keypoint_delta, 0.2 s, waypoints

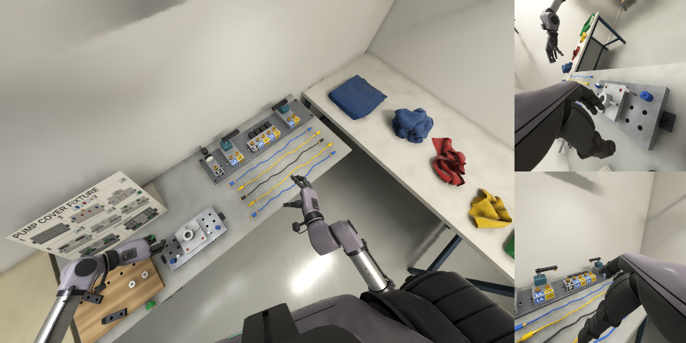R 133 675 176, -48 75 45, 32 -33 89, 96, tips 15 -12 123, 26 105 124, 5 106 125, -16 106 122, -40 102 103. L -430 769 -28, -4 94 33, -99 0 -14, 58, tips 15 -10 124, 24 -83 125, 5 -84 125, -11 -40 66, -27 -38 60. Base. Camera 1765, 0 93 36, 100 0 0

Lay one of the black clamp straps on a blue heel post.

R501500500500500500500500500 L501500500500500500500500500t500500500i500500500m500500500r500500500l500500500 B499538499
